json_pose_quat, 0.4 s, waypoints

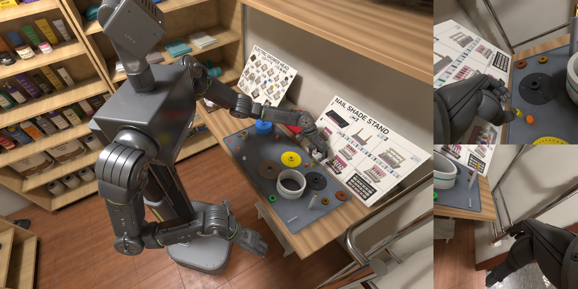R 381 -199 138, 0 0 -100, 100 0 0, 81, tips 13 -10 103, 18 89 104, 3 90 105, -11 90 102, -24 88 86. L 614 268 72, -5 -17 -98, -95 30 0, 24, tips 13 -21 104, 20 -57 105, 5 -57 106, -8 -34 55, -18 -33 50. Base. Camera 415 -419 925, -26 60 -75, 96 27 -11
{"right": {"position": [0.381, -0.199, 0.138], "rotation": [0.000, 0.707, 0.707, 0.000], "gripper": 0.081, "thumb": [0.013, -0.010, 0.103], "index": [0.018, 0.089, 0.104], "middle": [0.003, 0.090, 0.105], "ring": [-0.011, 0.090, 0.102], "little": [-0.024, 0.088, 0.086]}, "left": {"position": [0.614, 0.268, 0.072], "rotation": [0.070, 0.588, -0.804, 0.053], "gripper": 0.024, "thumb": [0.013, -0.021, 0.104], "index": [0.020, -0.057, 0.105], "middle": [0.005, -0.057, 0.106], "ring": [-0.008, -0.034, 0.055], "little": [-0.018, -0.033, 0.050]}, "base": [0.000, 0.000, 0.000]}

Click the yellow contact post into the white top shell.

{"right": {"rotation": [0.001, 0.707, 0.707, 0.001]}, "left": {"position": [0.613, 0.269, 0.028], "gripper": 0.023, "middle": [0.005, -0.057, 0.105], "little": [-0.017, -0.033, 0.050]}}
